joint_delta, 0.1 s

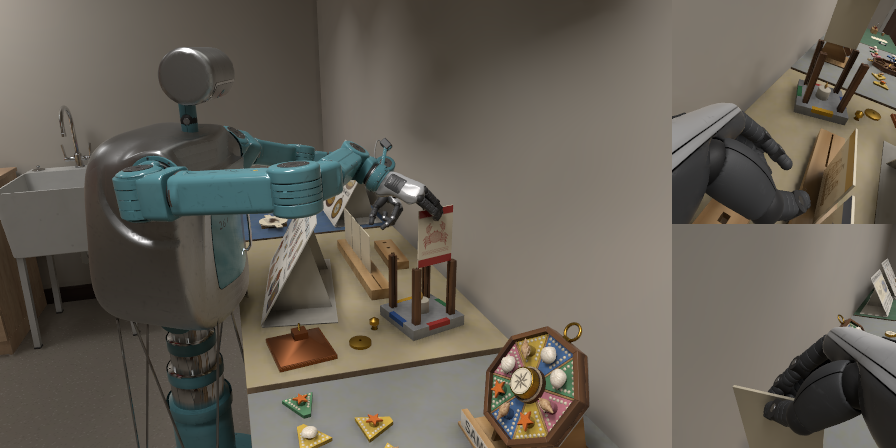R joints 101 11 -92 93 -146 95 -29, 620 -6 296, 62 36 -69, 56 -83 7, 0, tips 16 40 124, 21 52 125, 5 52 125. L joints 62 61 -58 56 130 -84 -24, 467 380 139, -49 -61 -62, -85 50 18, 15, tips 15 -26 124, 16 -68 125, 6 -44 74. Torso joints 305. Base. Camera 566 -1136 648, -14 94 -32, 99 14 -4

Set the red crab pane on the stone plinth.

R495500496500496498504500t503518493i499489495m500493496 L500500500500500500500501t500500500i500500500m500500500
